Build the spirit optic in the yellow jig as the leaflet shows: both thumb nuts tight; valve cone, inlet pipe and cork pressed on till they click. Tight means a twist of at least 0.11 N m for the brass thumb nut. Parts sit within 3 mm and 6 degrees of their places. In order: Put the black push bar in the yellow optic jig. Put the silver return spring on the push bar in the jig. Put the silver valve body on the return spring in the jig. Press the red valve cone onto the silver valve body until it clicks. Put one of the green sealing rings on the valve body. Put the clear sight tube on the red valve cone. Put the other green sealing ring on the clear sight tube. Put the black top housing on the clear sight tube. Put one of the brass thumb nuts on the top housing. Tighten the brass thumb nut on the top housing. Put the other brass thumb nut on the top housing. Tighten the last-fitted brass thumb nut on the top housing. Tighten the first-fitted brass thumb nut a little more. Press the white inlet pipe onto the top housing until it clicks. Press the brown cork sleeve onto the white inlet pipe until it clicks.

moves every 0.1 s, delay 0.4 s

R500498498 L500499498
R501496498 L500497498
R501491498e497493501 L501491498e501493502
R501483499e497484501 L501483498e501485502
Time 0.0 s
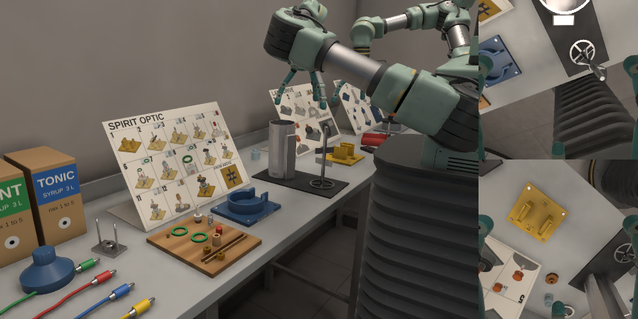C518 R608547577500600500445500417142t500418647i571541647m429541647e677476566 L549539515500600500555500583142t500582647i571459647m429459647e527494449

R500474499e497476501 L501474498e501476502
R500468498e497472500 L501468498e502471502
R500467498e497472500 L501468498e502471502
R501470498e497473500 L501470498e501473502
R501472498e497474501 L500472499e501474502
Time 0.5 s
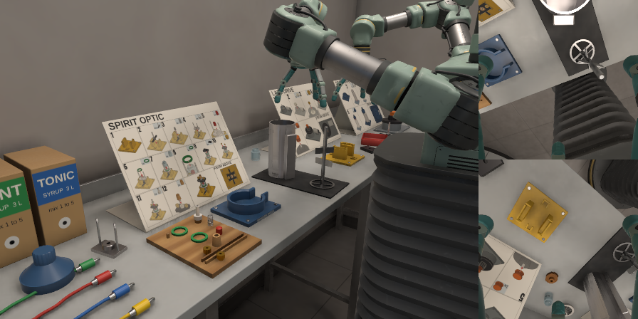C518 R608543577500600500445500417142t500418647i571541647m429541647e677471566 L549534515500600500555500583142t500582647i571459647m429459647e527489449

R500474499e497474501 L500473499e500475502
R500473499e497474501 L500474499e500475502
R500473498e497474501 L501474498e500475502
R501473498e497474501 L501473498e500475501
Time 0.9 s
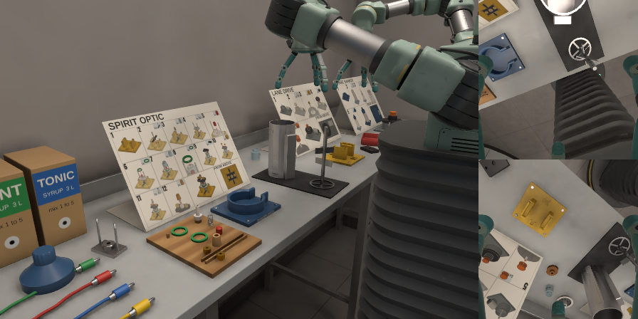C518 R608532577500600500445500417142t500418647i571541647m429541647e677461566 L549523515500600500555500583142t500582647i571459647m429459647e528479449

R501474498e497475502 L501475497e500476501
R501480498e497478503 L500480498e498480502
R500488498 L500488498
hold
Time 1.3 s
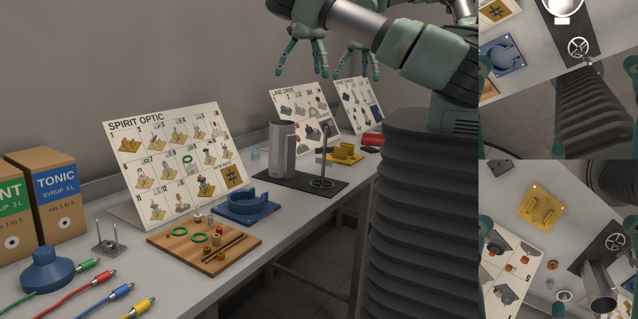C518 R608523577500600500445500417142t500418647i571541647m429541647e677452566 L549514515500600500555500583142t500582647i571459647m429459647e528469449

hold
hold
hold
hold
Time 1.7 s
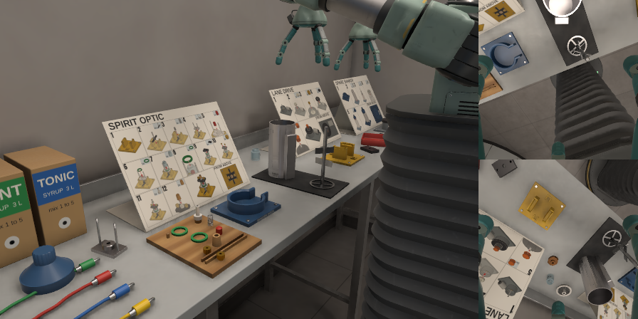C518 R608518577500600500445500417142t500418647i571541647m429541647e676446566 L549509515500600500555500583142t500582647i571459647m429459647e527464449

hold
B500498499
R501498498 B501493497
L501499499 B502487495
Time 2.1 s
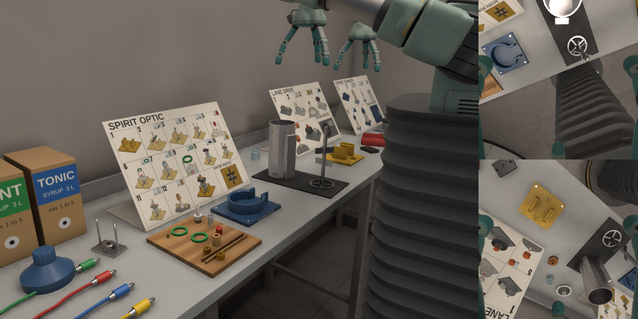C518 R607518578500600500445500417142t500418647i571541647m429541647e677446566 L549509515500600500555500583142t500582647i571459647m429459647e527464449

B503482492
B504476489
B505470487
R502499501 B505465485
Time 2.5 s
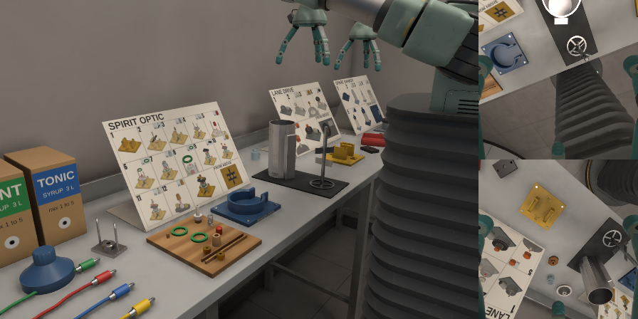C518 R609518579500600500444500417142t500418647i571541647m429541647e679446568 L550509517500600500556500583142t500582647i571459647m429459647e529464453

B505461483
B506457481
B507453479
B507449478
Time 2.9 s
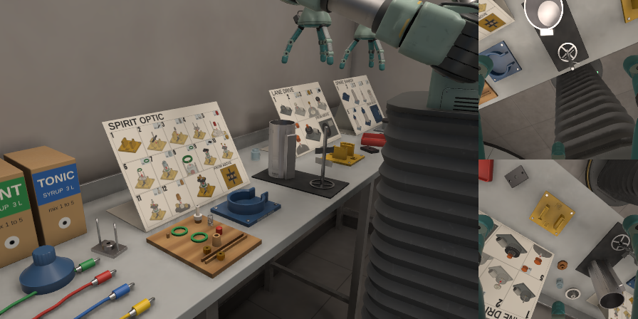C518 R618518590500600500441500419142t500418647i571541647m429541647e689446578 L557509530500600500559500581142t500582647i571459647m429459647e534464468

B507445476
B508443475
B508441474
B508439474
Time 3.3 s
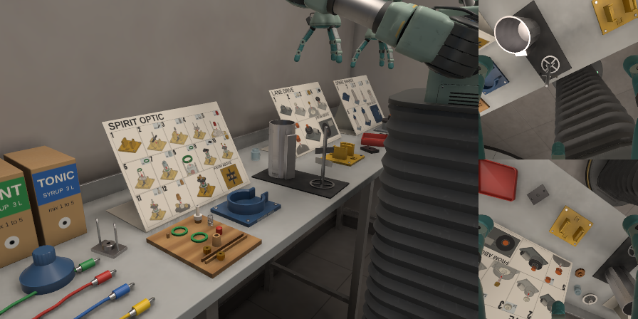C518 R636518608500600500437500423142t500418647i571541647m429541647e706446592 L571509552500600500563500577142t500582647i571459647m429459647e545464492

B508438473
B509437473
B509437472
B508438473
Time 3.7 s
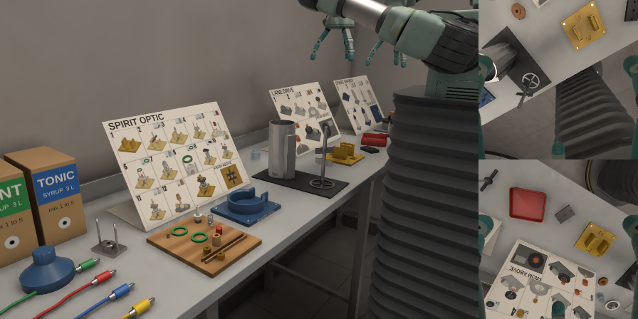C518 R663518633500600500430500428142t500418647i571541647m429541647e729446609 L593509583500600500570500572142t500582647i571459647m429459647e560464522

B508439473
B508441474
B508443475
B507445476
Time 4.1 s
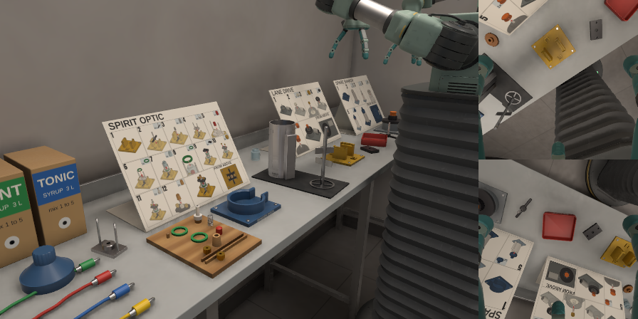C518 R687518652500600500425500433142t500418647i571541647m429541647e754446625 L614509607500600500575500567142t500582647i571459647m429459647e579464552

B507448478
B507453479
B506457481
B506461483
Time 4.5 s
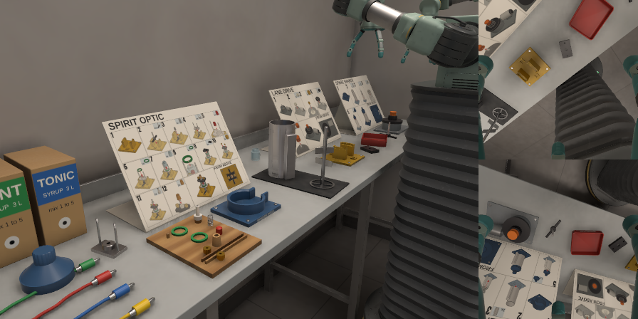C518 R714518670500600500420500439142t500418647i571541647m429541647e779446638 L639509631500600500579500561142t500582647i571459647m429459647e599464578

B505465485
B504470487
B503476490
B503482492
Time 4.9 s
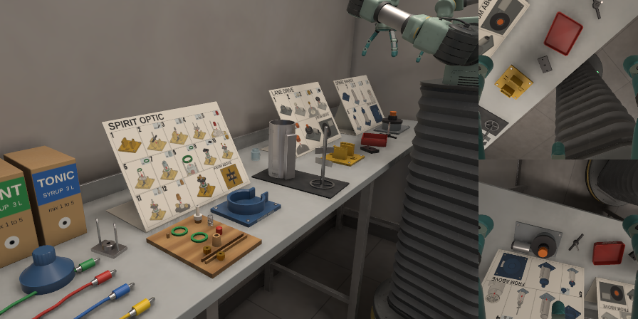C518 R737518684500600500417500444142t500418647i571541647m429541647e798446647 L659509648500600500583500556142t500582647i571459647m429459647e615464597

B502487494
B501492497
hold
hold
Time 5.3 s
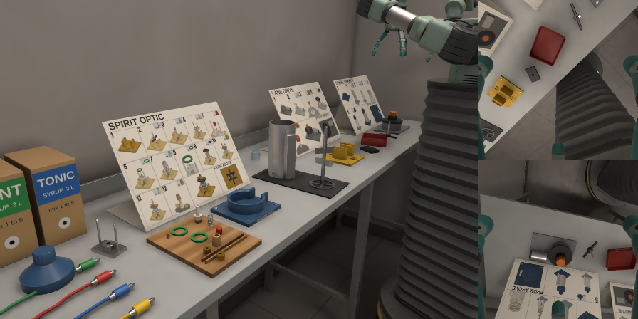C518 R751518691500600500415499447142t500418647i571541647m429541647e809446652 L672509658500600500585500553142t500582647i571459647m429459647e624464608

hold
hold
hold
hold
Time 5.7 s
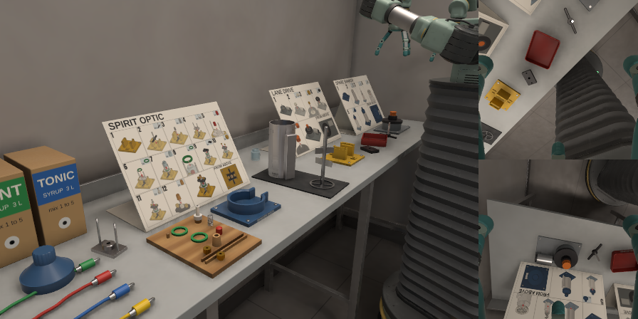C518 R754518692500600500415500448142t500418647i571541647m429541647e811446652 L674509660500600500585500552142t500582647i571459647m429459647e626464609

hold
hold
hold
L501509501500505500500t500497500i497502500m503502500
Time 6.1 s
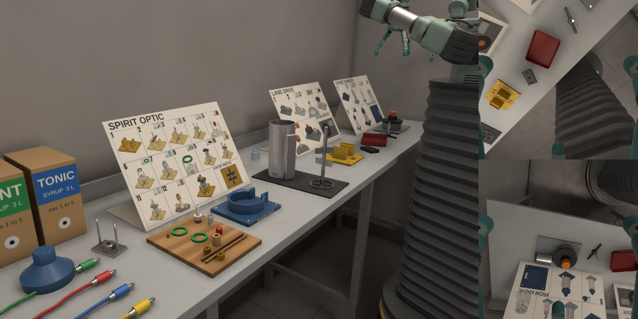C518 R754518692500600500415500448142t500418647i571541647m429541647e812446652 L674509660500600500585500552142t500582647i571459647m429459647e627464610

L504521505500511500500t500488500i490506500m510506500
L507540512500520500500t500488500i490506500m510506500
L509554517501526500500t500490500i490505500m510505500
L511565520501532500500t500493500i490505500m510505500
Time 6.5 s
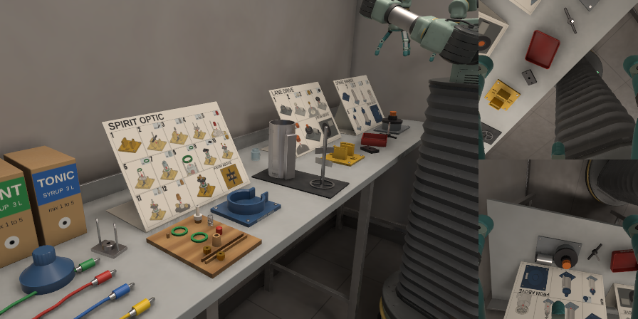C518 R754518692500600500415500448142t500418647i571541647m429541647e812446652 L674510660500600500586500551142t500581647i570459647m430459647e627464610

L512570521500535500500t500494500i490506500m510506500
L512572522500536499500t500495500i491506500m509506500
L512573522500536499500t500494500i491506500m509506500e519550519
L512573522501536499500t500493500i490506500m510506500
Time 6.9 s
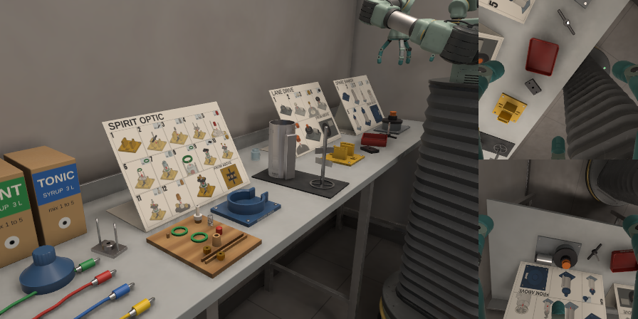C518 R754518692500600500415500448142t500418647i571541647m429541647e812446652 L677527666500600500597500524118t500568647i558466647m442466647e629474615

L512572521501535500500t500492500i490506500m510506500
L511569518501530500500t500492500i490506500m510506500
L509563514501524500500t500492500i490506500m510506500
L505551507501515500500t500492500i489506500m511506500
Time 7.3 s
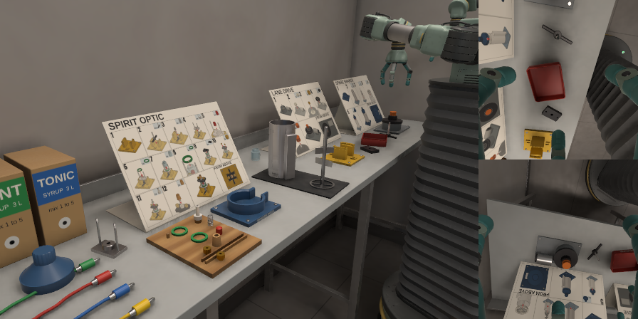C518 R754518692500600500415500448142t500418647i571541647m429541647e812446652 L681550673500600499599499486099t500562647i548473647m452473647e635491622

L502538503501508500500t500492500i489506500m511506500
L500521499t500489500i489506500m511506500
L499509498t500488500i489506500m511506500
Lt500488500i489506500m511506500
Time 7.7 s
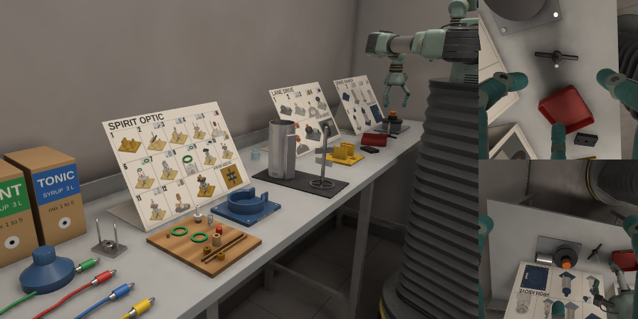C518 R754518692500600500415500448142t500418647i571541647m429541647e812446652 L685576680500600499587499451071t500550647i535480647m465480647e643505625

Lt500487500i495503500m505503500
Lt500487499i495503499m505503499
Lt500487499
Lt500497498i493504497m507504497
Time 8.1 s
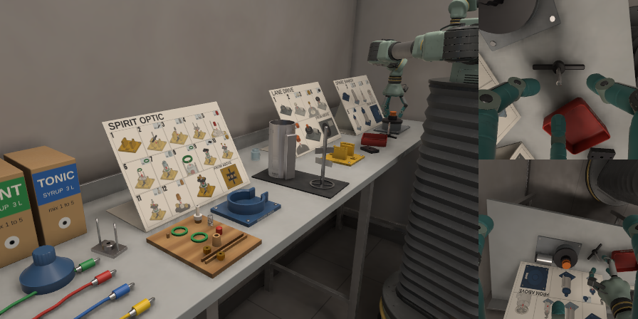C518 R754518692500600500415500448142t500418647i571541647m429541647e812446652 L685582681500600499586499449047t500539647i524486647m476486647e644508625

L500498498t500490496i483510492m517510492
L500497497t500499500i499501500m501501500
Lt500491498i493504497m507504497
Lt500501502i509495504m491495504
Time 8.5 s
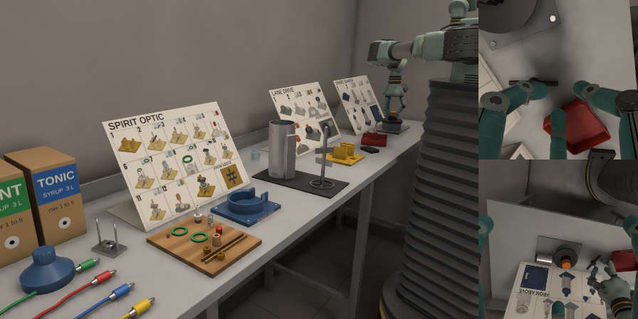C518 R754518692500600500415500448142t500418647i571541647m429541647e812446652 L685582681500600499586500449026t500523646i517490646m483490646e644508625

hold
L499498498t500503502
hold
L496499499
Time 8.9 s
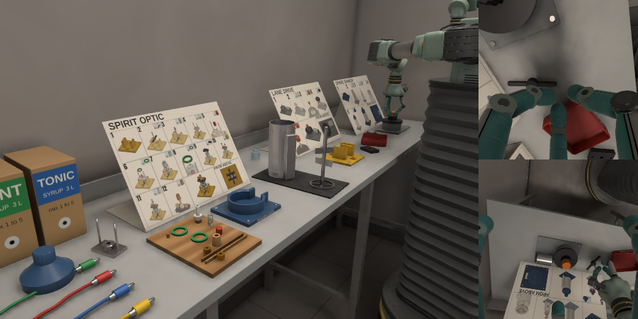C518 R754518692500600500415500448142t500418647i571541647m429541647e812446652 L686582681500600499586500449011t500517644i510494643m490494643e644508625

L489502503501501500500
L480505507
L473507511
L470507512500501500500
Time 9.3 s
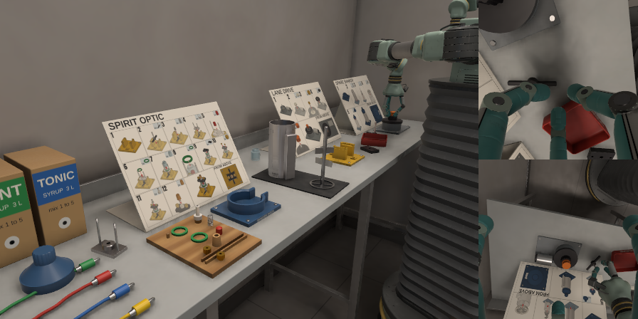C518 R754518692500600500415500448142t500418647i571541647m429541647e812446652 L685582680500600499586500449023t500520646i517490646m483490646e644508625

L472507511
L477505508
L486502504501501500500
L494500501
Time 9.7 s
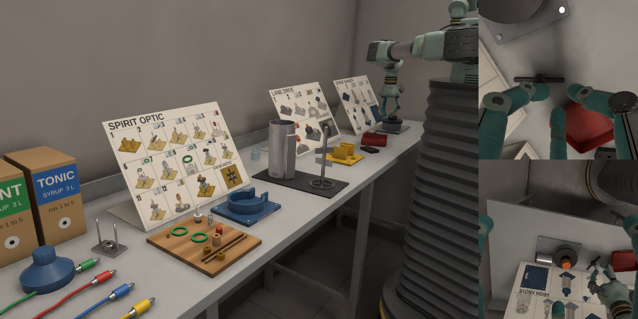C518 R754518692500600500415500448142t500418647i571541647m429541647e812446652 L679584684500600500586500448024t500520646i517490646m483490646e642509625

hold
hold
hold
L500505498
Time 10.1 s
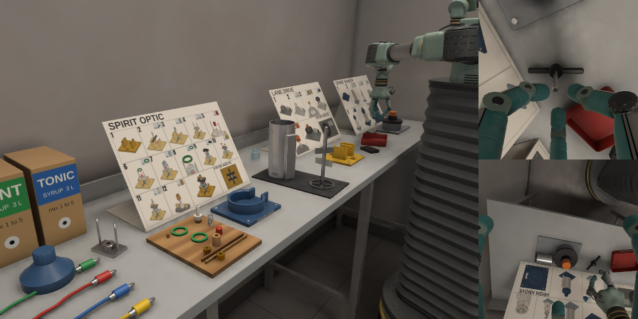C518 R754518692500600500415500448142t500418647i571541647m429541647e812446652 L671586687500600500585500447024t500520646i517490646m483490646e642510624

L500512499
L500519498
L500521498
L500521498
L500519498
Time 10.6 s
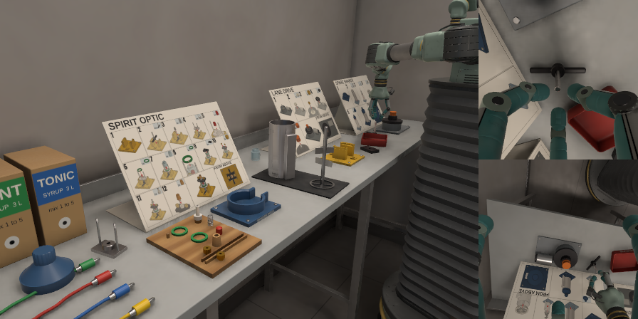C518 R754518692500600500415500448142t500418647i571541647m429541647e812446652 L671587687500600500585500447024t500520646i517490646m483490646e642512624

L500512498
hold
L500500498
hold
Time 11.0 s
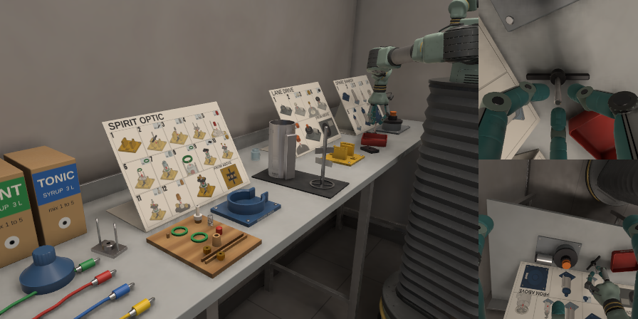C518 R754518692500600500415500448142t500418647i571541647m429541647e812446652 L671596688500600500585500447024t500520646i517490646m483490646e645517624

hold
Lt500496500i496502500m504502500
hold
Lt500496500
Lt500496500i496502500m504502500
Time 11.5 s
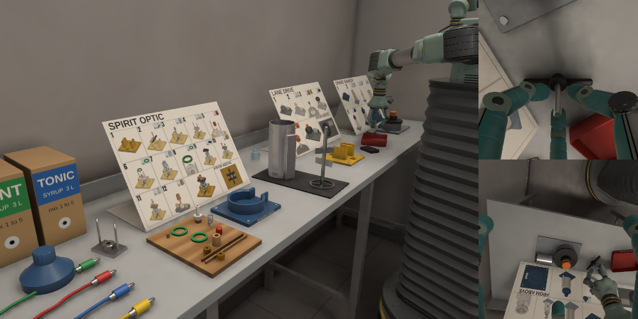C518 R754518692500600500415500448142t500418647i571541647m429541647e812446652 L671597687500600500585500447024t500520646i517490646m483490646e645518624

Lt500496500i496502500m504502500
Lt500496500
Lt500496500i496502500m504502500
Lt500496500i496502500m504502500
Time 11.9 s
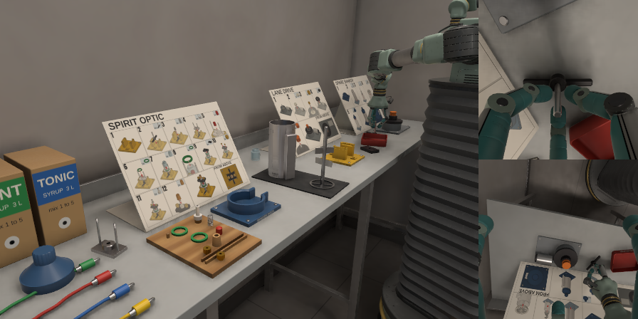C518 R754518692500600500415500448142t500418647i571541647m429541647e812446652 L672597688500600500585500447015t500516646i513492646m487492646e645518624

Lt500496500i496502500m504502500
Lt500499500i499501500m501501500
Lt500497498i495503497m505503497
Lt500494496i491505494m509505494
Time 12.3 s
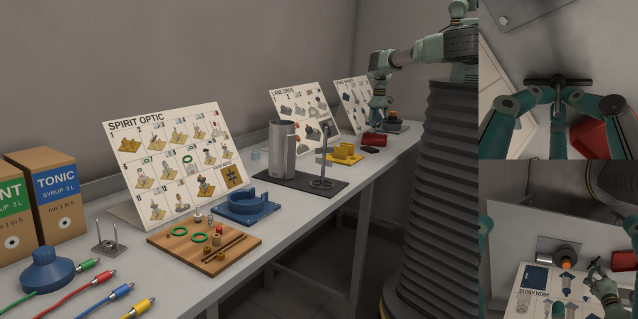C518 R754518692500600500415500448142t500418647i571541647m429541647e812446652 L671597688500600500585500447006t500511646i510494647m490494647e645518624

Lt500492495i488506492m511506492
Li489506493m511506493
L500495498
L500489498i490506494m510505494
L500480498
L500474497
